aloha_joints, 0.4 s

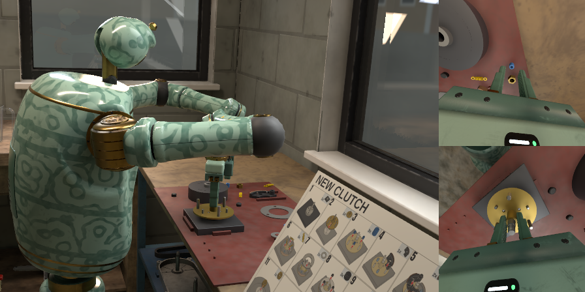R joints 109 24 -99 122 -117 98 -90, 375 -57 73, 0 0 -100, 38 92 0, 21. L joints 104 47 -98 101 121 -101 55, 517 238 53, 1 1 -100, 50 87 1, 28. Torso joints 258. Base. Camera -57 -1375 571, 31 92 -24, 95 -30 5
[1.807, 0.821, -1.705, 1.763, 2.118, -1.766, 0.968, 0.25, 1.899, 0.421, -1.722, 2.137, -2.037, 1.711, -1.571, 0.20, 0.258, 0.000, 0.000, 0.000]

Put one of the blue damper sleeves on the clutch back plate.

[1.738, 0.820, -1.704, 1.745, 2.051, -1.708, 0.932, 0.25, 1.911, 0.422, -1.713, 2.135, -2.024, 1.719, -1.577, 0.30, 0.258, 0.000, 0.000, 0.000]
